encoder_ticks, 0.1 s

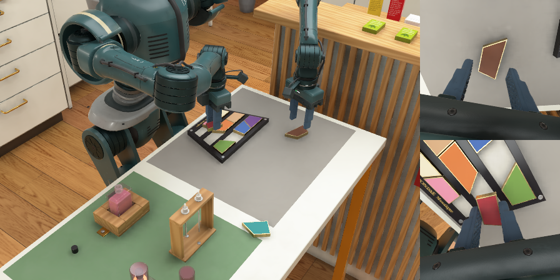R joints 95 12 -105 125 -94 76 -133, 264 -1 73, 0 0 -100, 91 -42 0, 26. L joints 105 37 -123 103 97 -64 -49, 452 176 55, 1 0 -100, -94 34 -1, 48. Torso joints 438. Base. Camera 917 -964 911, -45 65 -61, 82 57 0
3135,2188,852,3472,980,2909,537,26,3241,2474,652,3221,3148,1315,1489,48,438,0,0,2048

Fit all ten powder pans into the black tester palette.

3115,2138,830,3507,937,2899,459,18,3242,2474,652,3222,3148,1315,1489,48,438,0,0,2048
